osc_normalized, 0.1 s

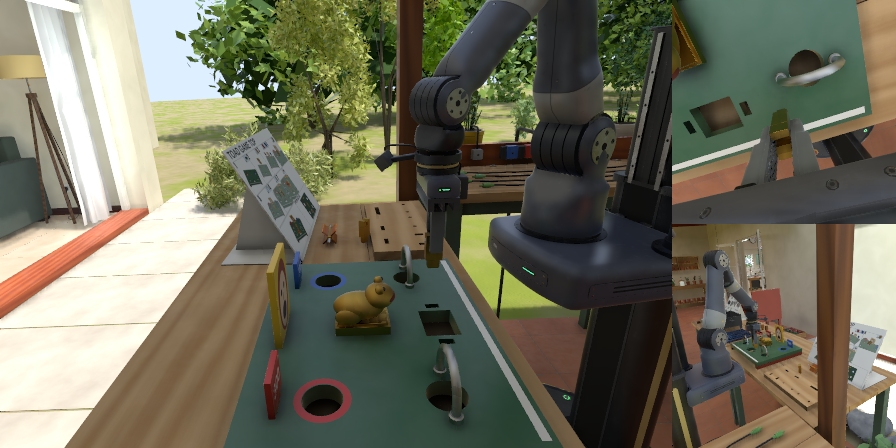R 362 99 132, -1 -1 -100, -18 -98 1, 16. Base. Camera 599 677 393, -12 -93 -34, -99 14 -5

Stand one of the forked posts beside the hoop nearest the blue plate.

[0.032, 0.095, -0.049, 0.001, -0.002, 0.020, 0.99, 0.000, 0.000, 0.000]
